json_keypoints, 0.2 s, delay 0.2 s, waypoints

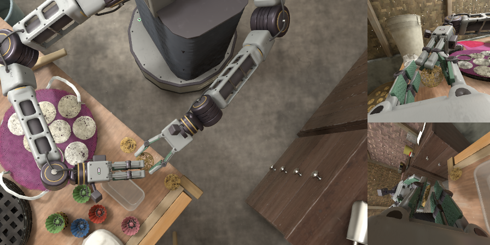R 531 -472 147, 44 82 -37, -4 -39 -92, 20. L 520 -430 158, 15 -99 -8, -98 -15 12, 53. Camera 560 -324 1061, -9 5 -99, 52 86 0
{"right": {"points": [478.4, -570.5, 190.7, 531.3, -464.1, 165.1, 529.9, -479.5, 128.7]}, "left": {"points": [502.8, -311.2, 167.7, 484.3, -435.2, 162.3, 556.2, -423.8, 153.4]}}

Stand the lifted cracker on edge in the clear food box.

{"right": {"points": [477.6, -570.5, 191.4, 531.2, -466.8, 160.2, 530.3, -478.2, 133.9]}, "left": {"points": [502.9, -311.7, 167.7, 485.0, -435.5, 161.8, 555.1, -424.6, 153.1]}}
